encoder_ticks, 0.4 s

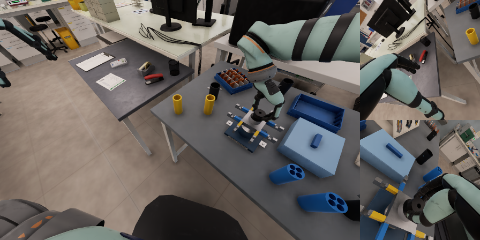R joints 121 43 -103 84 -110 141 -43, 482 -147 128, 0 0 -100, -69 -73 0, 24, tips 14 21 104, 18 57 105, 3 59 105. L joints -26 95 91 121 150 -125 79, 320 388 324, 0 0 -100, -100 0 0, 81, tips 13 10 103, 18 -89 104, 3 -90 105. Torso joints 182. Base. Camera 178 23 440, 56 20 -80, 26 -96 -5
3425,2534,871,3006,793,3650,1558,24,14,21,104,18,57,105,3,59,105,1753,3131,3086,3419,3755,624,2941,81,13,10,103,18,-89,104,3,-90,105,182,0,0,2048

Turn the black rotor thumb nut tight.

3250,2606,1102,2939,890,3646,2070,8,16,52,92,17,36,97,4,45,100,1753,3130,3090,3417,3758,620,2942,81,13,10,103,18,-89,104,3,-90,105,181,0,0,2048
